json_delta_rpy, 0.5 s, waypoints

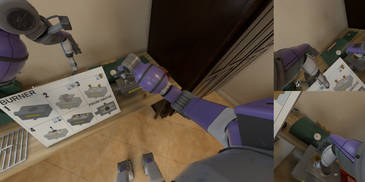R 545 -38 105, 0 0 -100, 97 25 0, 40, tips 14 17 125, 24 72 125, 6 71 125, -10 40 66. L 493 140 333, 0 0 -100, -100 0 0, 96, tips 15 12 123, 21 -106 124, 4 -106 125, -13 -107 122. Base. Head -14 56. Camera 116 -18 580, 54 -14 -83, -25 -97 0

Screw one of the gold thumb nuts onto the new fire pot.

{"right": {"position": {"x": 7.2, "y": 11.8, "z": 1.0}, "rotation": {"roll": 0.1, "pitch": -0.1, "yaw": -0.1}, "grip": 0.26, "thumb": {"thumb_x": 3.6, "thumb_y": 12.7, "thumb_z": -2.0}, "index": {"index_x": 0.3, "index_y": -0.5, "index_z": 0.4}, "middle": {"middle_x": 0.0, "middle_y": 0.5, "middle_z": -0.2}, "ring": {"ring_x": 0.0, "ring_y": 0.1, "ring_z": -0.2}}, "left": {"position": {"x": 0.3, "y": 0.8, "z": -1.1}, "rotation": {"roll": -0.1, "pitch": 0.0, "yaw": 0.0}}, "base": {"forward": 0.2, "left": -0.2, "turn_left": 0.0}}
